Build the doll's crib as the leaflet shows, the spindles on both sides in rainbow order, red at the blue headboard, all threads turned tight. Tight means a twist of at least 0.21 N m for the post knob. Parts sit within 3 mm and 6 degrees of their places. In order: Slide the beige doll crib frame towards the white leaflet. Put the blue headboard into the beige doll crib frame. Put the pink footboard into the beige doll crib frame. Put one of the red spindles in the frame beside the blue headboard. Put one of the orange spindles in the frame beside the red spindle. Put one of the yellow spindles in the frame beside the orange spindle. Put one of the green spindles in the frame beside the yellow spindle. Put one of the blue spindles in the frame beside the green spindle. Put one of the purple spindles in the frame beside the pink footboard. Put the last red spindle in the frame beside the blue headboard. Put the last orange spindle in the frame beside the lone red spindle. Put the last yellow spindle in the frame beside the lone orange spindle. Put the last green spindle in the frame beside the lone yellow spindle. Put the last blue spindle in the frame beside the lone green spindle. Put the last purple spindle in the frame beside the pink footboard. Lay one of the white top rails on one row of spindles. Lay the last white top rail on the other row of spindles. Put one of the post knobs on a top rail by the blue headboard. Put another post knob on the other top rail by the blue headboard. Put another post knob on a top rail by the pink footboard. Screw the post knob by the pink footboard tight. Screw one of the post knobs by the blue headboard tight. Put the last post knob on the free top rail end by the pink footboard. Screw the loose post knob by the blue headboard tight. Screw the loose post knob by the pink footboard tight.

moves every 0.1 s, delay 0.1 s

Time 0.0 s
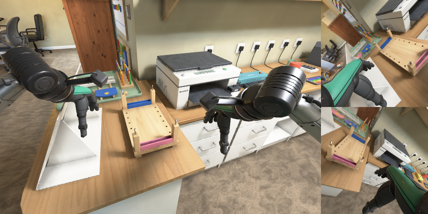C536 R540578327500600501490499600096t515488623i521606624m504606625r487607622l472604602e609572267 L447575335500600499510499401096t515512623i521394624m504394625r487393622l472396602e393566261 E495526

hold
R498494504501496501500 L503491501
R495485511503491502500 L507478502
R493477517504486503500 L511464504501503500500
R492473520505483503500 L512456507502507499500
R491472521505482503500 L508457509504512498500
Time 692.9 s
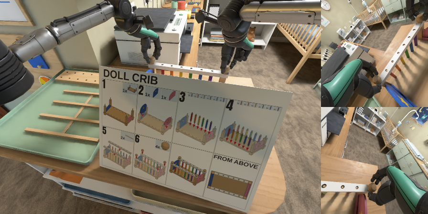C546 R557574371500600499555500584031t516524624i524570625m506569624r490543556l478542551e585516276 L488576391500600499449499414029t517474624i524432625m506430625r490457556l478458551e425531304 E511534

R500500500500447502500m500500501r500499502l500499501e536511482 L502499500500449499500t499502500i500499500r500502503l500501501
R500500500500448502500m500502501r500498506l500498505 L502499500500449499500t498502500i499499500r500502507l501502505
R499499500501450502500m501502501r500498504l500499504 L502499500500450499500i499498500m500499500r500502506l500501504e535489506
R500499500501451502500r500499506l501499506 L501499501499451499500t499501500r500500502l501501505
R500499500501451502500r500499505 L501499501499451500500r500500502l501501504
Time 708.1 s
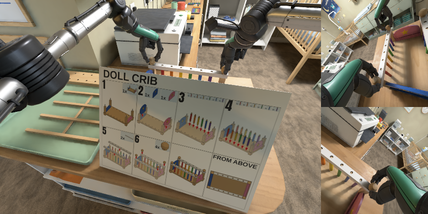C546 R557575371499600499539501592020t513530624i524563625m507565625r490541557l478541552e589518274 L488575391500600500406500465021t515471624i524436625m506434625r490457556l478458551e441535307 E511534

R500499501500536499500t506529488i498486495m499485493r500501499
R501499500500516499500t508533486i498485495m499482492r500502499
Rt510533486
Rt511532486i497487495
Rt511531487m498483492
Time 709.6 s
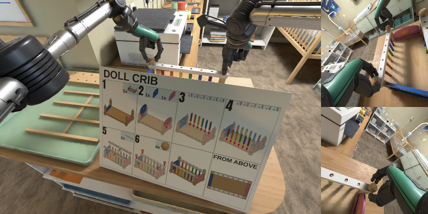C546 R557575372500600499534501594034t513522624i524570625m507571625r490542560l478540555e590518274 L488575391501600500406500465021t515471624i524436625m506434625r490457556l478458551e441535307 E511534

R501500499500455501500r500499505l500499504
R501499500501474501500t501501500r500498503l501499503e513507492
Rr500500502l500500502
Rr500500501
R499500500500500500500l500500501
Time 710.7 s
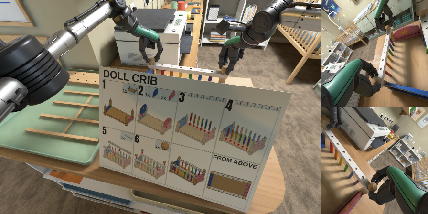C546 R557576371500600500496500600020t514530623i523565625m506565624r490540564l478539558e596522271 L488575391500600500406500465021t515471624i524436625m506434625r490457556l478458551e441535307 E511534

R500499501500502500500r500500497
Rt505536484i497482494m500483493r500500497l501501498
Rr500500497l501501498
Rt505536483r500500497l500500498
Rt505535484r500501497l500500498
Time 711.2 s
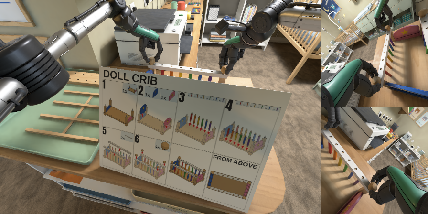C546 R557575371500600500497500600019t514530624i524564625m506564625r490540559l479540554e596522271 L488575391500600500406500465021t515471624i524436625m506434625r490457556l478458551e441535307 E511534

Rt505534485i498483494m499484493l500500498
Rt505533485i498484494m500485493r500501498l500501498
Rt504532486l500501498
R500500501500509500500t504531487i497486495m500486494r499501498
R499500501499529500500t504530487m499487494l500501499
R499500501499546499500
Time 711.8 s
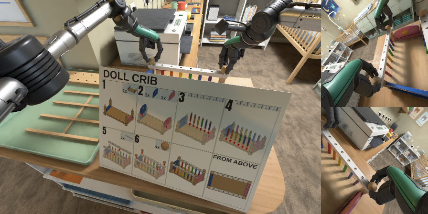C546 R557575371499600499513501599019t512530624i525564625m506565625r490542556l478541551e594520272 L488575391500600500407500465021t515471624i524436625m506434625r490457556l478458551e440535307 E511534

R499500502500554498500t507529488r500501499e462488518
R500499501500546498500t511529488m500485494
R500499501500526499500r500501500
Rt515529489m499485494
hold
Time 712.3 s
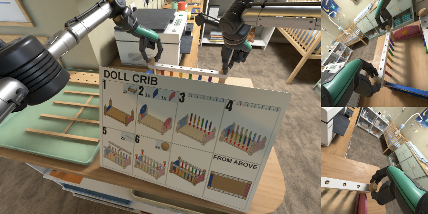C546 R557576372499600500565500576018t507531623i525562624m507565625r490543556l478542551e582518278 L488575391500600500407500465021t515471624i524436625m506434625r490457556l478458551e441535307 E511534

R500499500t517528489m499486494
Rt514523492i497490497m500489496
Rt505509498i499496499m500496499
R499499501500500500500t499500500i500500499m499500500
Rt499499500i500501500m500501500
R499500500500499500500t500499500i500502500m500502500 Lt501492498m501505499
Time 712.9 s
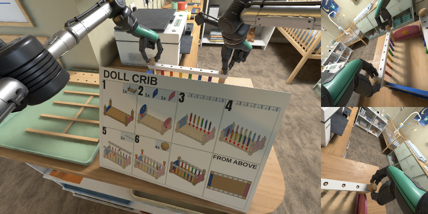C546 R557575372500600500565500576022t506528623i525564624m506566625r490543556l478542551e582518278 L488575391500600500407500465021t515471624i524436625m506434625r490457556l478458551e441535307 E511534

R500500500500498500500t501499499i500502500m500503499
R500500500500496500500t502495500i500505500m500505500r500499501l500500501
R500500500499480500500t505493500m500505500r500498504l501498503
R500501499499461500500t507495501i499503501m500502501r500499503l501497504e529503486 Li499503499
R502500499500449501500t505499501i499502501r500499507l501497504 Lt500493498
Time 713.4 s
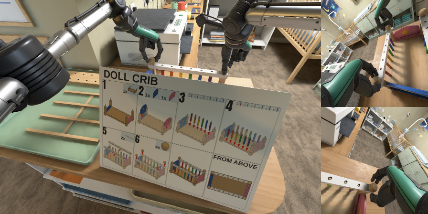C546 R557576372500600499534501594034t512521624i524570625m506571625r490541560l479539554e588518275 L488576391501600500407500465021t516471624i524436625m507434626r490457556l478458551e441535307 E511534

R501500499501448501500t503501501r500499505l500499504
R501499500501464501500r500499504
R500499500501484501500t501501500r500500502l500501503 L499501500500500500500t500491497i499504499m500506498
Rt501500500r500500502l501500502 L499501500t500489497i499505499
Lt501488497m499507497
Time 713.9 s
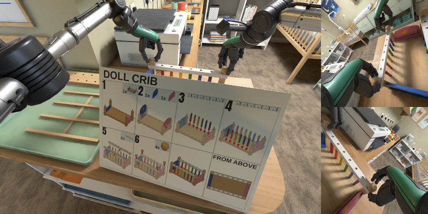C546 R557575372500600500494500600033t515523624i524571626m506571625r490540566l479539559e596523271 L488576391501600500407500465021t516471624i523436625m507434625r490457556l478458551e441535307 E511534

Lt501488497i499506499m499508497
Rt500505500i500494500m500495500
R500500500500501500500t500511500
R500500500500502500500t500507500i500494500m500495500 Lt500489497m500507498
Rt500499500i500494500m500495500 Li499505499
R500500500500502500500t501506498i499496499m500497499 Lt500490498i499504499m500506498
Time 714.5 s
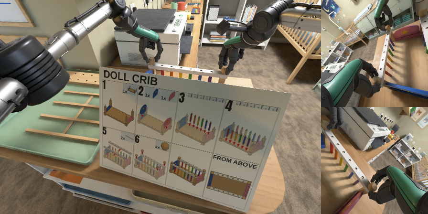C546 R557575372500600500495500600023t515528625i524566626m506566626r490540566l479539559e596523271 L488576391501600500406500465020t515471624i523436625m506434625r490457556l478458551e441535307 E511534

Rt502522493i498490496m500491496r500500498l500501498 Lt500491498
Rt504535486i497484494m499486493r500500497l501500497
R500500500500501500500t505537484i497482493m499484492r500500497l501500497 Lt500492498m500505498
Ri497481493m499484492r500500497l501500497 Li500503499
Rt505535485m500484493r500500497 Lt500493498
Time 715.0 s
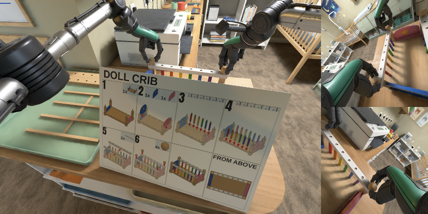C546 R557576371499600500497500600019t514530624i524564625m505564625r490540563l479539556e596523271 L488576391500600500406500465021t515471624i523436625m506434625r490457556l478458551e441535307 E511534

Rt505534485i497482493m500485493r500500497l500500498
Rt505532486i497483494m500486494r500500497l500500498 Lt500492498i499504499m500506498
Rt505530487i497484494m500487494l500501498 Lt500490498i499505499m500507498
R500500501500502500500t504529489i498485495m500487495r500501498l500501498 Lt501489497
R499500501499515499500t504528489m500488495r500501498e491491504
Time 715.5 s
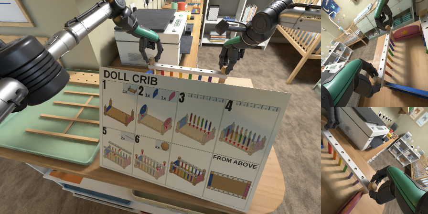C546 R557576371499600500497500600019t514530624i524564625m506564625r490540559l479540553e596523271 L488576391500600500407500464021t515471624i524436625m506434625r490457556l478458551e441535307 E511534

R499500501499532499500l500501499 Lt500490498
R499500502500542499500t505527490i497486495r500501499 Lt500491498m500506498
R499500502500543499500e470490514 Lt500492498i499504499
R500499501500530499500t511526491i497489496r499501499l500501499 Lt500493498m500505499
R500499501500514499500t515525491i497490497r499501499 Lt500494498i499503499
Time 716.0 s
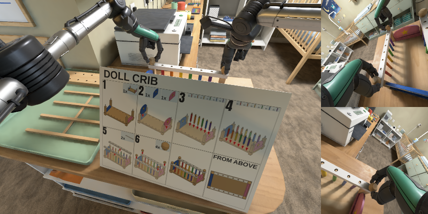C546 R557575372499600500550501586018t506531623i525562625m506564625r490541557l478541551e586517276 L488575391501600500407500464021t515471624i523436625m507434625r490457556l478458551e441535307 E511534

hold
Rt517524492m500489496r500501499 Lm500505498
Lt501491498i500504499m500506498
Rt509514497i498493498m500495498 Lt501490498
R498500501t499502499i500499499m500501500r500499500 Lt501488497i499505499m500507498
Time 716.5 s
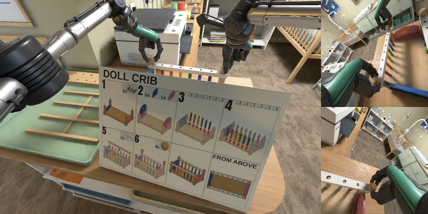C546 R557575372500600500555500583019t508530624i525563625m506563625r490543556l478542551e585517276 L488575391500600500407500464021t515471624i524436625m507434625r490457556l478458551e440535307 E511534

R498500501500499500500t498500499i500500499m500502500 Lt501489497
R498500500500498500500t499499500i500501500m500503500 Lm500506498
Rt501499500i500502500m500503500 Lt500491498i499504499
R499499500500498500500t501498500i500502500m500503500 Lt500492498
R499500500500491500500t504493500i500506500m500506500r500499502l500500502
R500500500500475500500t506495500i499505500r500499506l500499503 Li500503499m500505498
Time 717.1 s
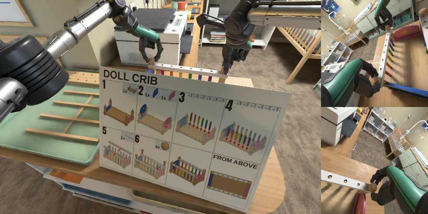C546 R557575372500600500553500585025t507527623i525566625m506568625r490541556l478542551e586517276 L488575391501600500407500465021t515471624i523436625m507434625r490457556l478458551e440535307 E511534

R501500499500462501500t506497501m500502501r500499505l501498506 Lt500493498
R501500499500456501500t504500501l500499504e527511485
R501500499500463501500r500501504l500500502 Lt500492498i499504499m499506498
R500499500501479501500t502500500l500500502 Lt501489498i499505499m499507498
Lt501488497
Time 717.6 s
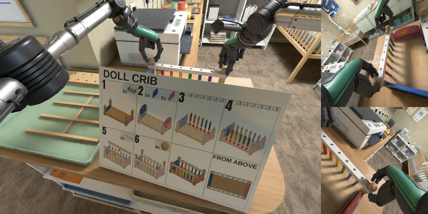C546 R557575372500600499496501600033t514523624i524570625m506571626r490541563l478540556e596522271 L488576391500600500407500464021t515471624i524436625m506434625r490457556l478458551e440535307 E511534

Rt501500500r500500502
Rl501500501 Lt500490498
Rt500502500i500499500m500497499r500499501l501499502 Lt500492498i499504499m500506498
Rt500507500i500493500m500494499 Lt500493498m500505498
R500500500500501500500t500510500i500490500 Lt500493498i499503499m500504499
R500500500499502500500t500504500i500496500m501496500 Lt500494498i500503499
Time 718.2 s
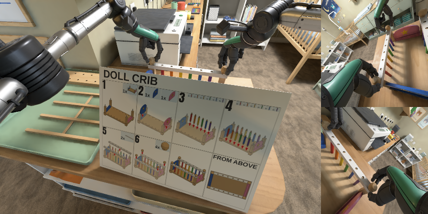C546 R557575372499600500494500600025t515527624i524566625m506567625r490540566l479539560e596522271 L488576391500600500406500465021t515471624i523436625m506434625r490457556l478458551e441535307 E511534

Rt501504499m500498500 Lt500492498m500505498
R500500500500502500500t502519493i498491497m500491496r500500498l500500498 Lt500491498i500504499m500506498
Rt504533486i497484494m499485493r500500497 Lt501489498i499505499m500507498
Rt505537483i497481493m499482492r500500497l501500497 Lt501489497
Rt505537483i497480493m499481492r500500497
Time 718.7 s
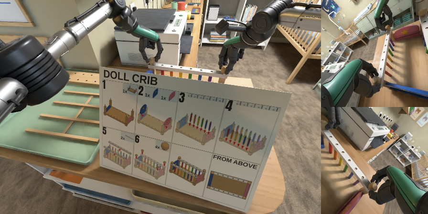C546 R557576371499600500497500600020t515530624i524564625m506565625r490540564l479539558e596522271 L488576391500600500407500464020t515471624i524436625m506434625r490457556l478458551e441535307 E511534

Rr500500497l501501497 Lt500491498i499504499m500506498
Ri496481493m500482492r500500497 Lt500492498m500505498
Rt504534485i497484494m500484493r500500497l500500498 Lt500493498
Rt503526490i497488496m500488495r500500497l500500498 Li499503499
Rl500500498
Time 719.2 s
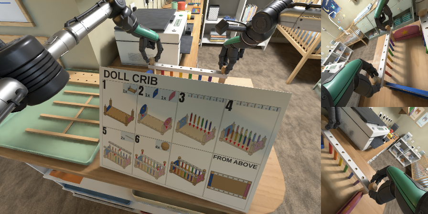C546 R557575371499600500497500600019t515530624i524563625m505564625r490540559l479540554e596522271 L488576391501600500407500465021t515471624i523436625m506434625r490457556l478458551e441535307 E511534

R500500501500509499500t503529488i497486495m500486494r500501498l500501498 Lt500491498i500504499m500506498
R500500501499525499500t503528489i498486495m500487494 Lt500490498i500505499m500507498
R500500501499538499500l500501499e478485510 Lt501489497
R501500501500544499500r499501499l500501499
R501499501500538499500t510527490i497489496m500485494 Lt500491498m500506498
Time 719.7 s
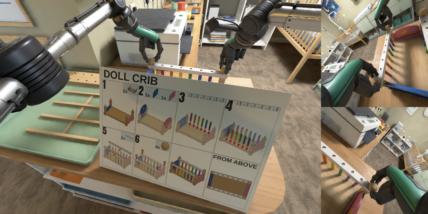C546 R557576372499600499539501592018t508531623i525562625m506566625r490541557l478541551e589518274 L488576391501600500407500465020t516470624i524436625m506434625r490457556l478458551e441535307 E511534

R502499501500522499500 Lt500492498
Rt515527490r500502499 Lt500493498i499504498
Lt500493498i499503499
Rt516527490m499487495 Lm500505498
Rt512522493i498491497m499491496 Lt500490498i499505499m500507498
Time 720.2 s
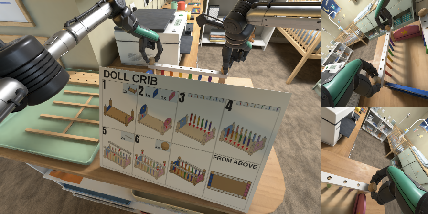C546 R557575372500600500556500583018t509530624i524563625m507563624r490543556l478541551e585518276 L488576391500600500407500464021t515471624i524436625m506434625r490457556l478458551e441535307 E511534

R498500501500499500500t503509498i499496499m500498499 Lt501488497
Rt498500500i500499500m500502501
R497500501500498500500t498499500i501500500m501503501 Lt501490497
Rt499499499i500501499m500504500 Lm500506498
R498500500500498500500t500499500i500502500m500503500 Lt500491498i499504499
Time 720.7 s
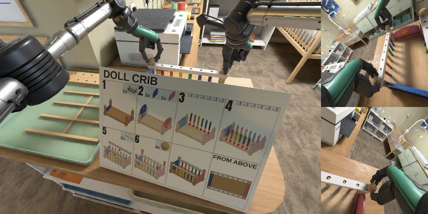C546 R557575372500600500555500584024t507527624i524565624m507566625r490543556l478541551e585518276 L488576391500600500407500464021t515471624i524436625m507434625r490457556l478458551e441535307 E511534

R499500499500496500500t501495500i500505500m500505500r500499501l500500501
R500500499500483501500t504495500i500506500m500505500r500500503l500499503
R500500500500467501500t506497500i500504500m500503500r500499505l501497504
R501500500500458501500r500497505l501498505e527509486
R501500499500457501500t503500501r500498505 Lt500492498
